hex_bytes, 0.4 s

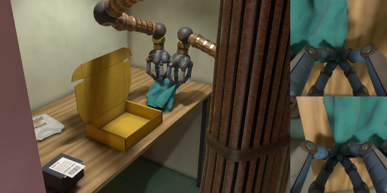R 173 710 1643, -10 99 7, -18 -8 98, 10, tips 0 -14 174, 15 -1 175, 0 15 175, -10 -1 172. L 73 711 1711, 2 100 -1, -98 1 -18, 10, tips 0 15 175, 13 -1 173, 1 -14 174, -12 0 173. Base. Camera 829, 0 43 90, 100 1 0

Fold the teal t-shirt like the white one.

8B976A6C07CB832800FFF8008008008008008008008008008008008008C08916BB7CD7D7803FFF800800800800800800800800800800800800800800800
